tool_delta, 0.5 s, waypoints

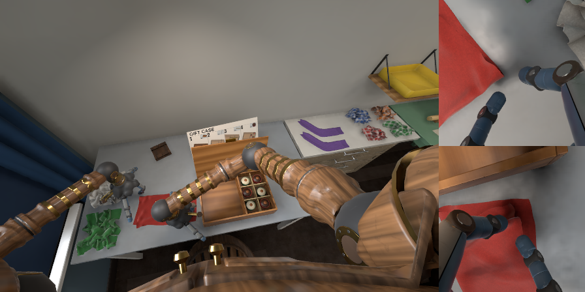R -165 960 210, 18 97 16, -74 24 -63, 22, tips 0 -21 179, 146 0 157, 0 21 179, -146 0 158. L -474 954 324, 0 100 0, -99 0 -17, 33, tips 0 26 179, 146 0 157, 0 -26 179, -146 0 157. Base. Camera 1010, 0 83 56, 100 0 0

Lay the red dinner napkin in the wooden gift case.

R487537432473498484500t500500500i500500500m500500500r500500500 L475435452500500566501t500500500i500500500m500499500r500500500 B500500500
